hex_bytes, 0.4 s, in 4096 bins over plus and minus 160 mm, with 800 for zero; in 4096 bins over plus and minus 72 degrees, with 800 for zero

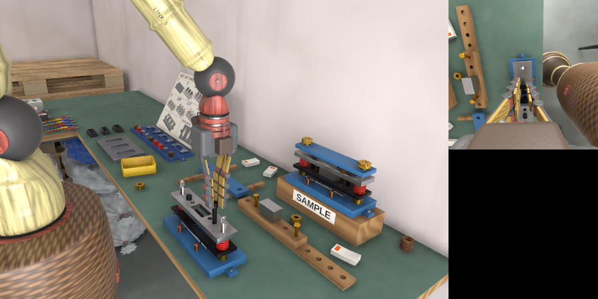R -15 405 680, 1 100 0, -84 1 -55, 14. Base. Camera 570, 1 38 92, 100 -2 0

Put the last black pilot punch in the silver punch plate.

80180E83A800800800FFF800800800
